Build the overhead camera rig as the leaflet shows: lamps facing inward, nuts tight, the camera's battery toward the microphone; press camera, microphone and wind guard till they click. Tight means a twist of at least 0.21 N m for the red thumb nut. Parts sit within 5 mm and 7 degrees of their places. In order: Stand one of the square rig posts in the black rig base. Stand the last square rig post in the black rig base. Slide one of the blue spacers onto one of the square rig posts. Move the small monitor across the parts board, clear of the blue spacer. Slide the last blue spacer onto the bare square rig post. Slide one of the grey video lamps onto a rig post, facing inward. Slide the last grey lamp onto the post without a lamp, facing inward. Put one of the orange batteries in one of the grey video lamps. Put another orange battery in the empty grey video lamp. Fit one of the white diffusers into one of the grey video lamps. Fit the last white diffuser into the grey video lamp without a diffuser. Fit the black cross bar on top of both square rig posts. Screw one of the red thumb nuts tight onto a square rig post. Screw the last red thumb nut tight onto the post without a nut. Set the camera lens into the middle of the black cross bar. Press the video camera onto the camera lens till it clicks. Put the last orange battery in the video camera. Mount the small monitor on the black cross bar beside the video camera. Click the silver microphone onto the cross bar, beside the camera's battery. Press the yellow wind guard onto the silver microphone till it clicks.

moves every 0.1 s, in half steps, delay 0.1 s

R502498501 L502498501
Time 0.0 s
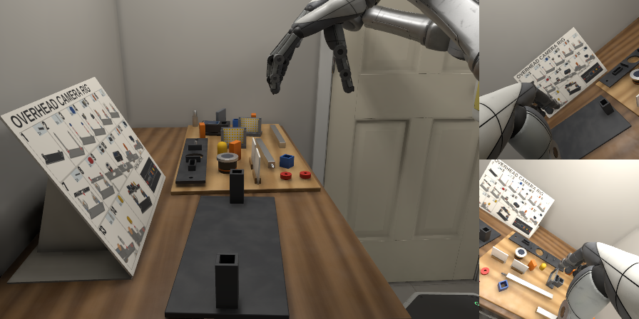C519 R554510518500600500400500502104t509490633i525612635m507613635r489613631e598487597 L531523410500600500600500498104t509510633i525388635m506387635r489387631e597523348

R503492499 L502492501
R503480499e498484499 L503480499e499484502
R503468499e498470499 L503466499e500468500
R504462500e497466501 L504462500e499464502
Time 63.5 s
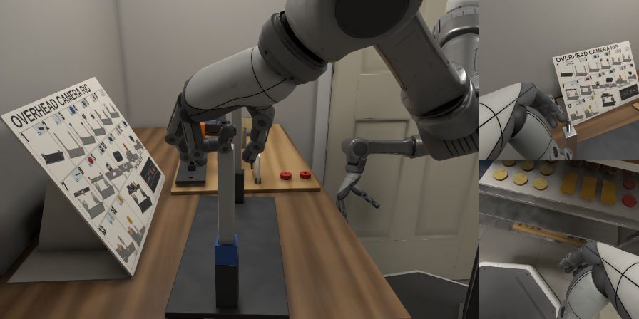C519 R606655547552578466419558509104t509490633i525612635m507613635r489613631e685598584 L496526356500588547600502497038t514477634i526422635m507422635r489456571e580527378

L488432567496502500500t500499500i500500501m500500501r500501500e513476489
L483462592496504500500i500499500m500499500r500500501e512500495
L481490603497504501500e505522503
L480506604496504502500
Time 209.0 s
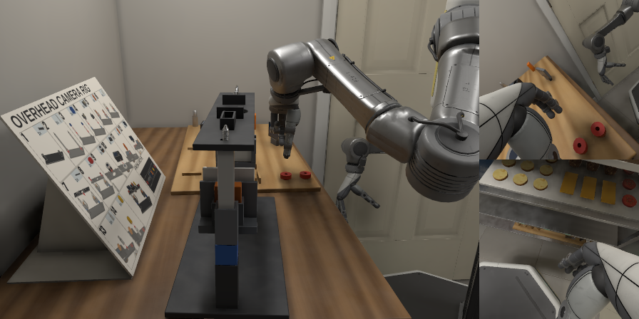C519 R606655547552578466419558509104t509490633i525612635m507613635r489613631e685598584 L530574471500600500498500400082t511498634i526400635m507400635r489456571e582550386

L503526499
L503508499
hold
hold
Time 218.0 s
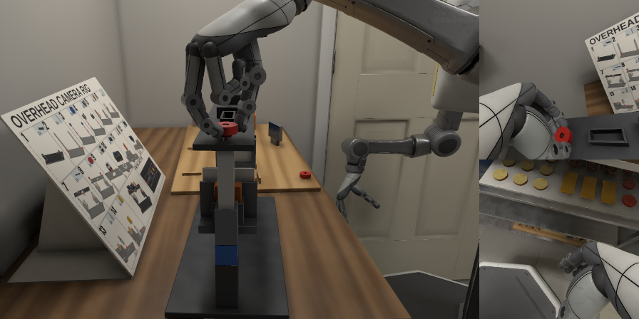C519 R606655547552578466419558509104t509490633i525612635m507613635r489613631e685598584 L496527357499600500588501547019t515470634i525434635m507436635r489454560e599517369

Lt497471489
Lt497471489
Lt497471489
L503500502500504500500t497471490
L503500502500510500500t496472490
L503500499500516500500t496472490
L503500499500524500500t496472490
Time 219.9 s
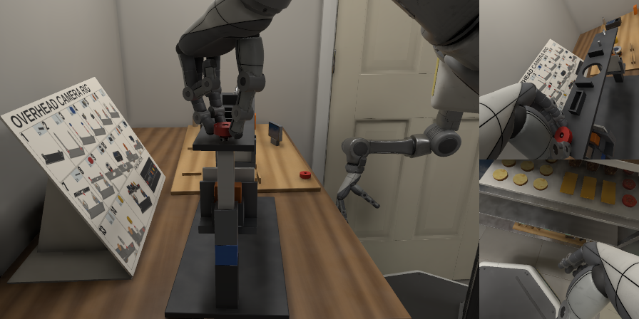C519 R606655548552578466419558509104t509490633i525612635m507613635r489613631e685598584 L496527357499600501566502425019t515470633i526434635m507436635r489454560e582506374

Lt495472490
Lt495472490
L503498499500500500500t495472490
Lt495472490
Lt495472490
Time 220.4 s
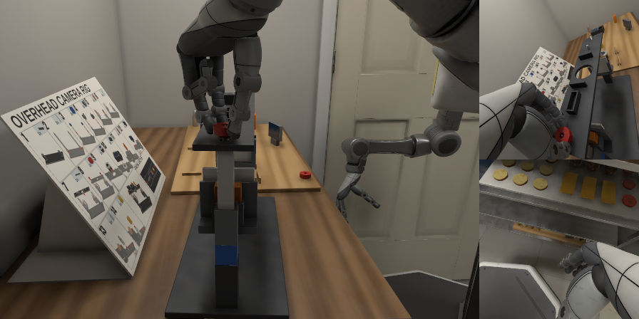C519 R606655547552578466419558509104t509490633i525612635m507613635r489613631e685598584 L496527357499600501563502422019t515470633i526434635m507436635r489454560e581505374

Lt495472490
Lt495472489
Lt495472489
Lt495472490
Lt494472490
Lt494472490
Lt496484495i499509497m500507497
L504498500500504500500t500498500i500501500m500501500
L504500500t500501500i500499500m500499500
L503500499497504501500
L495502501498496499500t500500499i499499500m500499500
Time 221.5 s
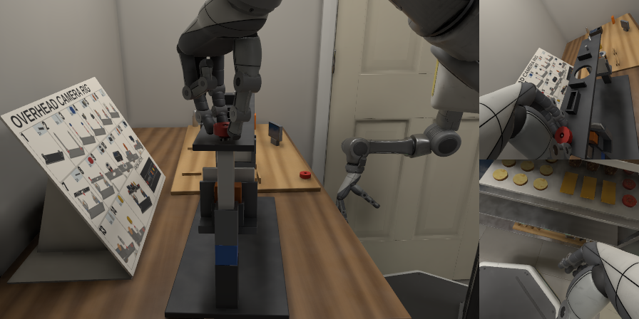C519 R606655547552578466419558509104t509490633i525612635m507613635r489613631e685598584 L496527357499600501561501421023t515472633i526432636m507434636r489454560e581505374

L476502505498480499500t500501500
L464502509498470499500t499504500i500496500m500496500
L464498509500470500500t499506500i500491500m500489500r500502505
L470496512499472502500t499506500i500490500m500489500r500503507
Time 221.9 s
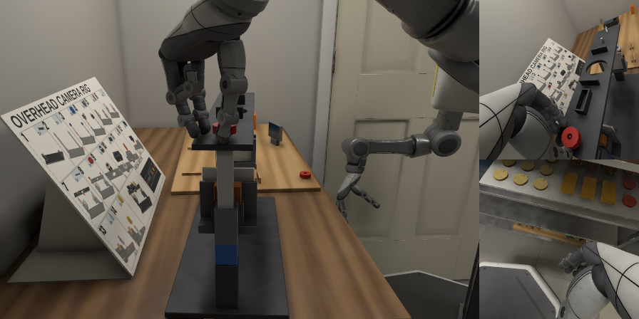C519 R606655547552578466419558509104t509490633i525612635m507613635r489613631e685598584 L489528358501600500576500435037t514479634i525426636m507426636r489455563e579505375

L479496520499472502500t499504500r500503507
L490498524499472502500m500497500r500501505
L500496528501472503500r500500504
L512496528502472501500t501496501
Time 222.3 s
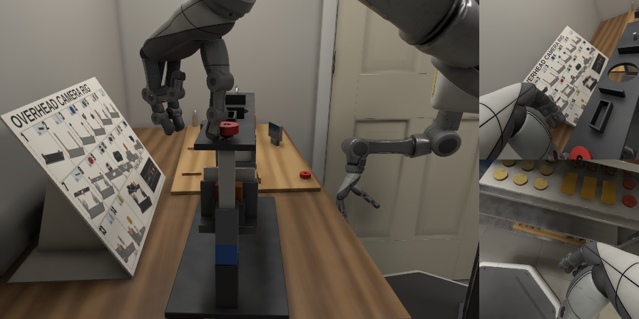C519 R606655547552578466419558509104t509490633i525612635m507613635r489613631e685598584 L485528361500600500586500450044t513482634i525421636m507422636r489457570e583508373

L526496527500470500500t500499501e544526484
L534498513499470502500e549528484
L534500497501472503500e545524487
L531502483502472501500t499507501e534518490
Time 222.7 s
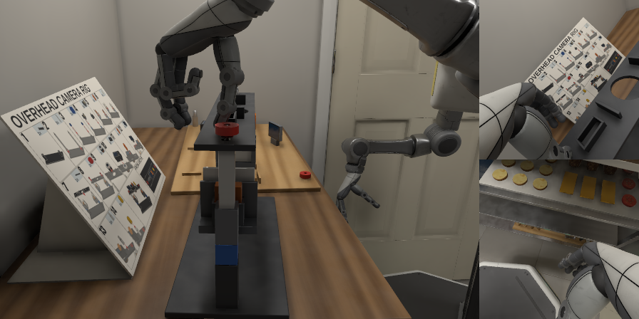C519 R606655548552578466419558509104t509490633i525612635m507613635r489613631e685598584 L491527365500600499595500469039t514477634i525421636m507421636r489457571e592513370

L524500475503472499500t499506500
L516500468500472500500
L509498461500472500500
L499498458500472500500
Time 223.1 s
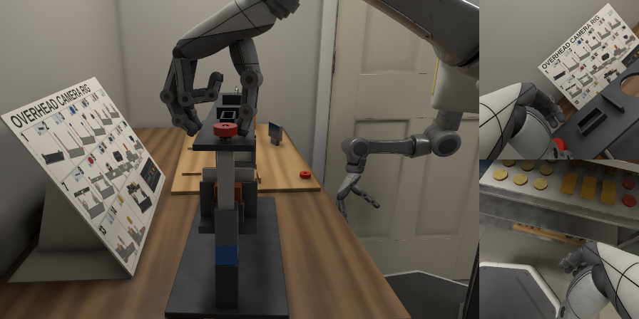C519 R606655548552578466419558509104t509490633i525612635m507613635r489613631e685598584 L494528358500600500600500490045t513483634i525421636m507421636r489457571e596515369

L489498463500474500500t500499500
L481498473498474499500t501497500
L477496484497472501500t501496500
L475496495497472501500t501495500
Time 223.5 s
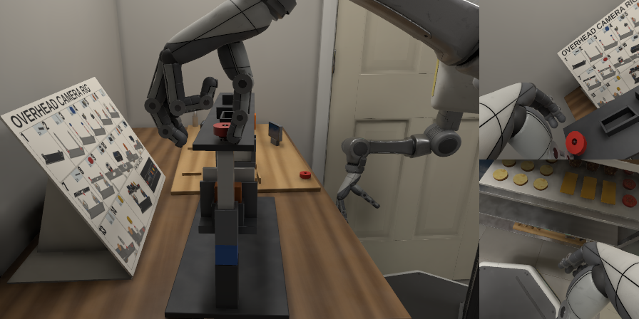C519 R606655547552578466419558509104t509490633i525612635m507613635r489613631e685598584 L490528351500600500599500511044t513481634i525421636m507421636r489457571e593513370

L475496506499474502500
L479496516499474502500t501496500
L489496523499472502500
L500498532499474502500t500499500
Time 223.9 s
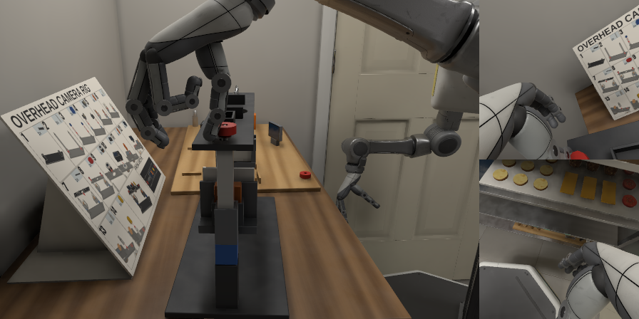C519 R606655547552578466419558509104t509490633i525612635m507613635r489613631e685598584 L485528353500600500595500531036t515474634i525421636m507421636r489457571e590511370

L511498532500480500500t500502500
L523498525500488500500t499504500e515502495
L532498516500494500500t499505500
L536498505t499505500
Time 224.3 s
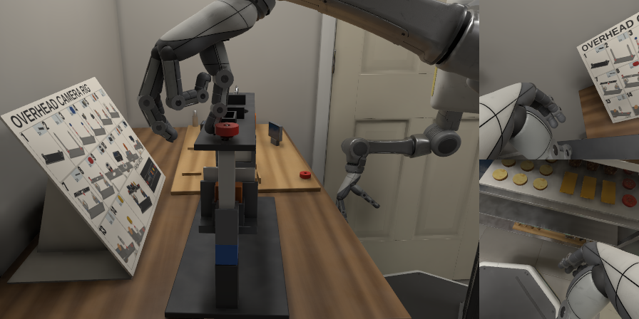C519 R606655548552578466419558509104t509490633i525612635m507613635r489613631e685598584 L488528359500600500591500541034t515472633i525421636m507421636r489457571e594512370

L537498489t499508501
L532498477t499507501
L523498465t499506501
L508500458
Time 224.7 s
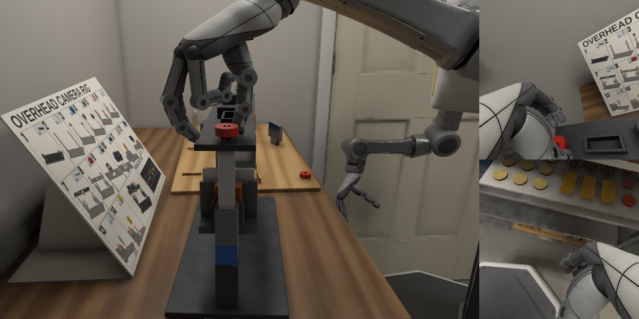C519 R606655548552578466419558509104t509490633i525612635m507613635r489613631e685598584 L494528355500600500591500541045t513482635i525421636m507421636r489457571e598515369

L492500465t500498500
L480498479t501497500
L473496491t501496500
L471496502t501495500
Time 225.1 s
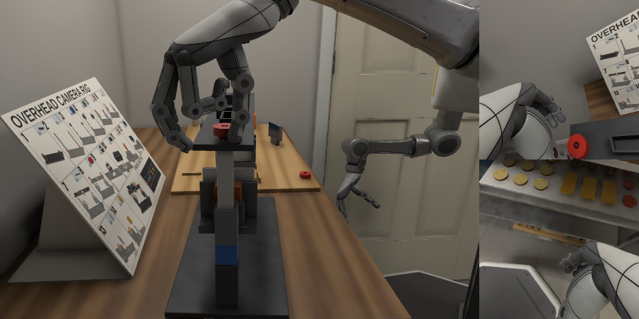C519 R606655547552578466419558509104t509490633i525612635m507613635r489613631e685598584 L490528349501600501591499541044t513481635i525421636m507421636r489457571e594512369

L472496516t501494499
L477496528t501494499
L488496540t501497499
L506496541
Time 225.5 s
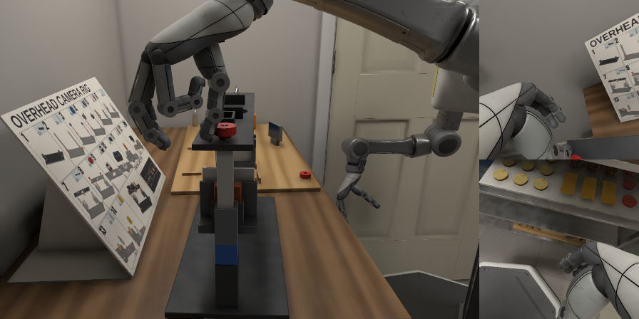C519 R606655547552578466419558509104t509490633i525612635m507613635r489613631e685598584 L485528354501600500591499541035t515473633i525421636m507421636r489457571e590511371

L520496533t499503501e516510496
L530498520t499503501e525512494
L536500505t499505501e527512493
L535498492
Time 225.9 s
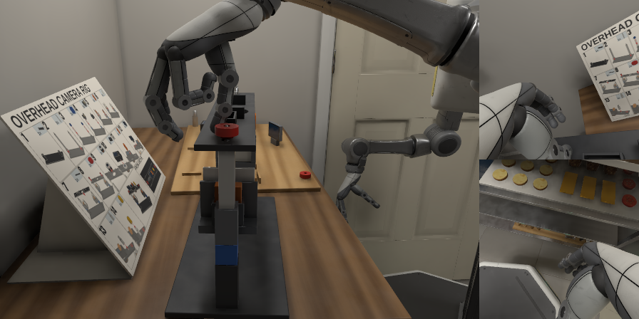C519 R606655548552578466419558509104t509490633i525612635m507613635r489613631e685598584 L490528359500600500591500541035t515473634i525421636m507421636r489457571e595513369

L533498480t499506501
L526498467t499507501
L514500457t500503500
L495500460
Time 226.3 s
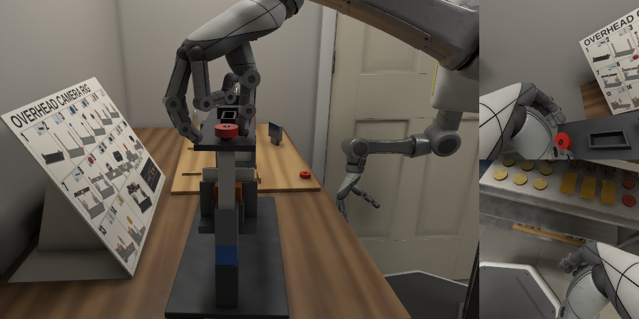C519 R606655547552578466419558509104t509490633i525612635m507613635r489613631e685598584 L495528353500600500591500541043t513481635i525421636m507421636r489457571e598515369

L480498474t501497500
L472496488t501497500
L469496501t501496500
L471496513t501495499
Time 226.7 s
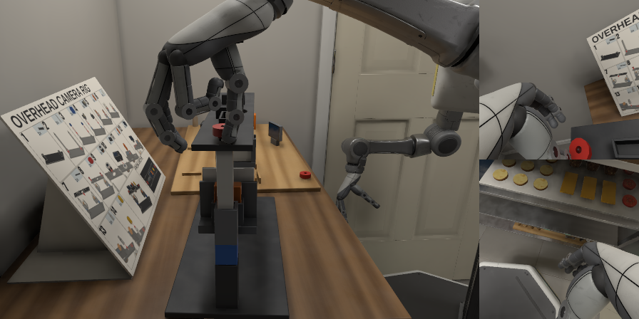C519 R606655547552578466419558509104t509490633i525612635m507613635r489613631e685598584 L489528349501600501591499541043t513481635i525421636m507421636r489457571e593512370

L478496526
L488496537t501497499
L502498540
L516498535t499503501
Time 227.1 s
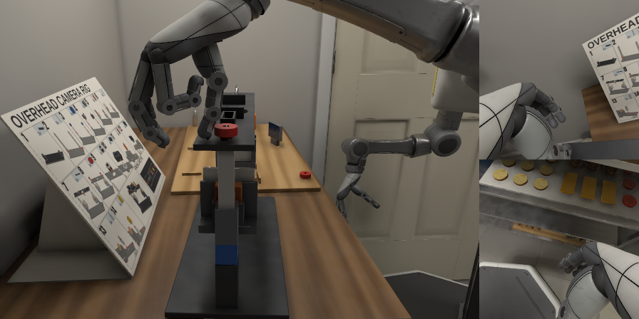C519 R606655548552578466419558509104t509490633i525612635m507613635r489613631e685598584 L485528356501600500591499541036t515474633i525421636m507421636r489457571e590511370

L529498522t499503501
L536498510t499504501e523510493
L537498496t499504500e527510493
L533498483e522508494
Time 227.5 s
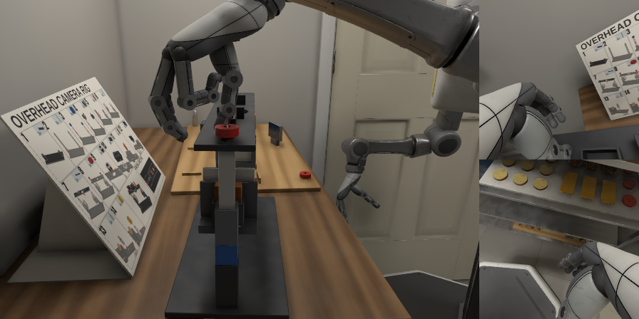C519 R606655548552578466419558509104t509490633i525612635m507613635r489613631e685598584 L492528359500600500591500541037t514475634i525421636m507421636r489457571e596514369

L525498469t499507501
L514500460
L498500460t500499500
L485498470t501497500
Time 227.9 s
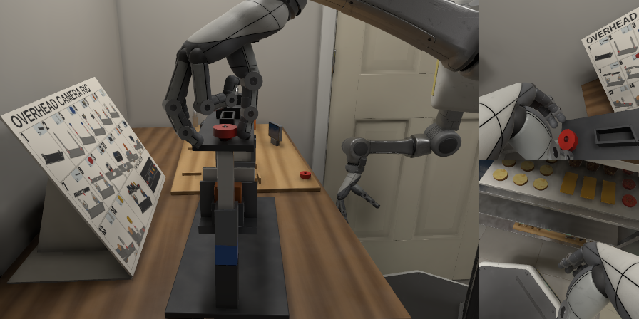C519 R606655547552578466419558509104t509490633i525612635m507613635r489613631e685598584 L494528351500600501591500541044t513481635i525421636m507421636r489457571e597514369

L474496485
L472496497t501496500
L471498511t501496499
L475496523t501494499
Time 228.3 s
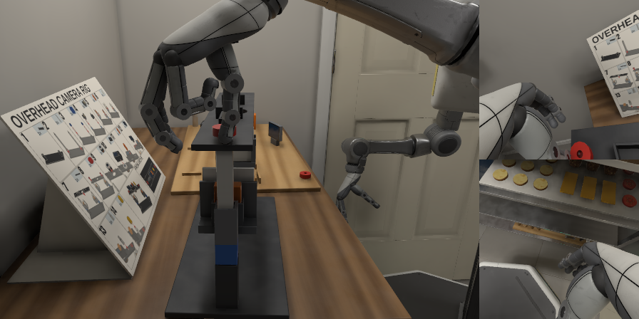C519 R606655547552578466419558509104t509490633i525612635m507613635r489613631e685598584 L488528350501600500591499541042t514480635i525421636m507421636r489457571e592511370

L483496537t501495499
L499498541
L514498539t500503500
L527496525t500503501
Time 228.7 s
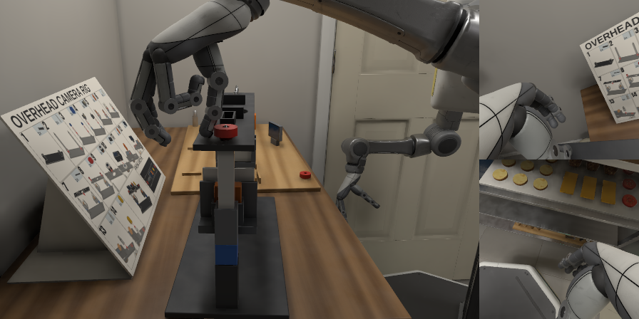C519 R606655548552578466419558509104t509490633i525612635m507613635r489613631e685598584 L486528358500600500591500541036t515473633i525421636m507421636r489457571e591512370

L535498511t499504501
L538498499t499503501
L540498487t499505501e530508492
L538498483t499506501
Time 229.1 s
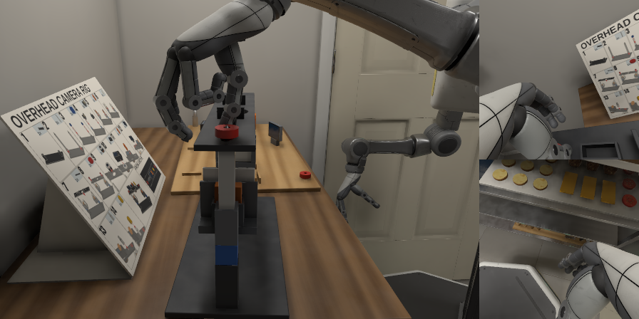C519 R606655548552578466419558509104t509490633i525612635m507613635r489613631e685598584 L493528359500600500591500541038t514476634i525421636m507421636r489457571e597515369

Lt499504500
hold
Lt500499500
hold
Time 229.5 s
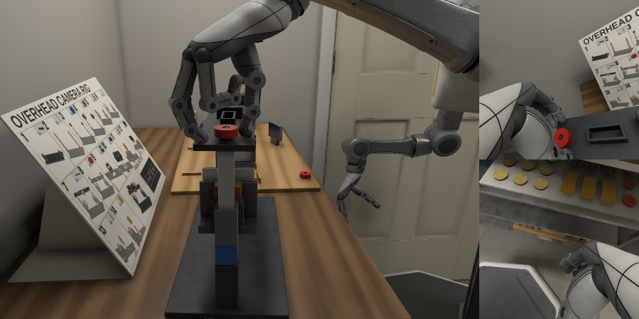C519 R606655547552578466419558509104t509490633i525612635m507613635r489613631e685597584 L495528357500600500591500541042t514479634i525421636m507421636r489457571e599515368

hold
L507496481
L504496465
L490498466
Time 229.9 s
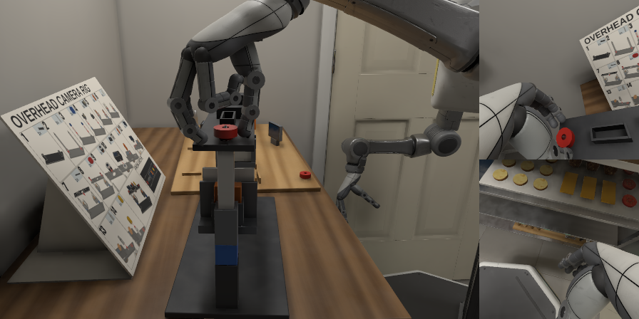C519 R606655547552578466419558509104t509490633i525612635m507613635r489613631e685597584 L496528353500600500591500541040t514478635i525421636m507421636r489457571e599515368

L472498477
L465496489
L468496500t500498500
L474496513t500498499
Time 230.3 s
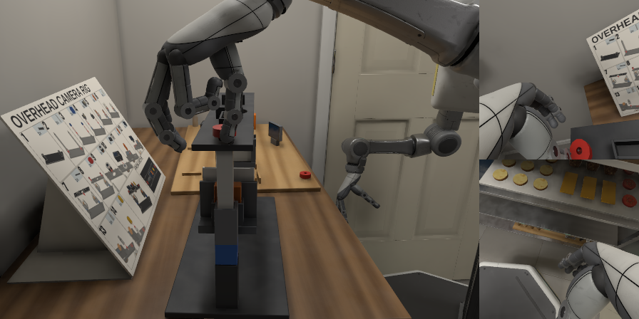C519 R606655547552578466419558509104t509490633i525612635m507613635r489613631e685597584 L488528350501600501591499541042t514479635i525421636m507421636r489457571e593511370

L477496524t501496499
L486496536
L497496540
L514496536t499503500
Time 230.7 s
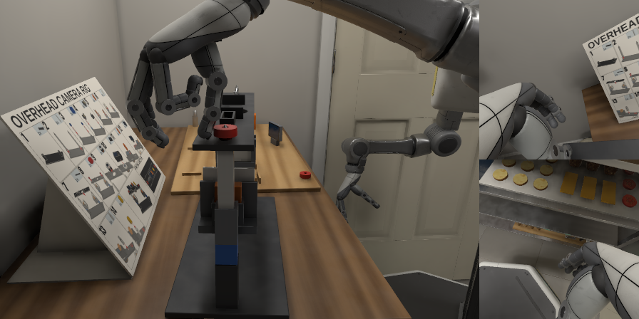C519 R606655548552578466419558509104t509490633i525612635m507613635r489613631e685597584 L485528356501600500591499541037t514475634i525421636m507421636r489457571e590511371

L524498526
L531500514
L534498501t500502501
L534498490500500500500e525510494
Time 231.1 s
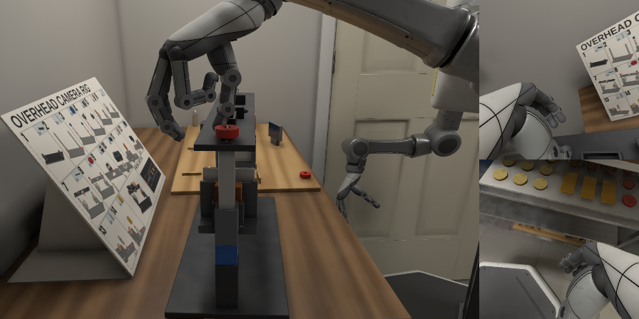C519 R606655548552578466419558509104t509490633i525612635m507613635r489613631e685597584 L491528359500600500591500541036t515474634i525421636m507421636r489457571e594514369

L531498479t499504501e522506494
L523498465t499505501e514502496
L509500457t500501500e503496499
L493500464
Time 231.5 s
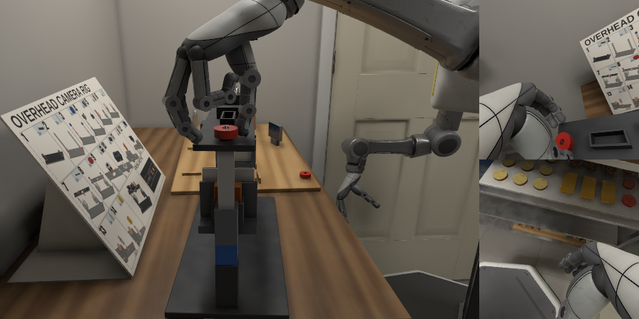C519 R606655547552578466419558509104t509490633i525612635m507613635r489613631e685598584 L495528353500600500591500541043t513481635i525421636m507421636r489457571e598515369

L481498477t501497500
L474496489
L470496499t501496500
L472496512t501495499
